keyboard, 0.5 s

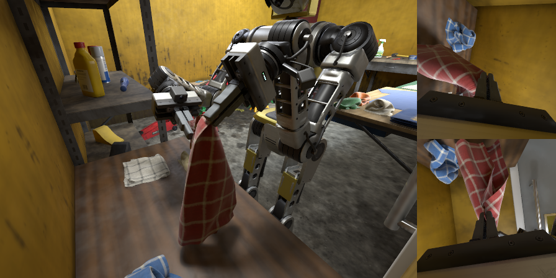R -41 187 392, 43 38 -82, 87 9 49, 3. L 7 122 317, -69 55 -47, -47 -84 -28, 4. Base. Camera 1269, -1 46 89, 100 2 0

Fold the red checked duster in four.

R> f6 s4 k1 q3 l6 x2 L> a2 r3 w1
